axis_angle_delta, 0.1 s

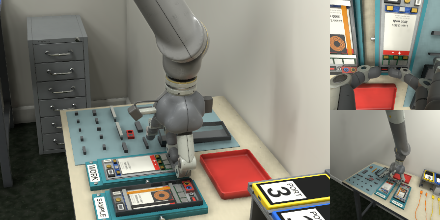R 545 -364 21, 1 6 -100, 18 98 6, 14, tips 0 -21 158, 30 116 164, 0 17 160, -30 115 164. Base. Camera 130 -1182 590, 38 81 -44, 91 -42 1

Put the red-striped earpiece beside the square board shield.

position: 0.0 0.0 0.5; gripper: 1.5; thumb: 0.0 0.0 0.0; index: 0.0 0.1 -0.1; middle: 0.0 0.0 0.0; ring: 0.0 0.1 -0.1
base: 0.0 0.0 0.0
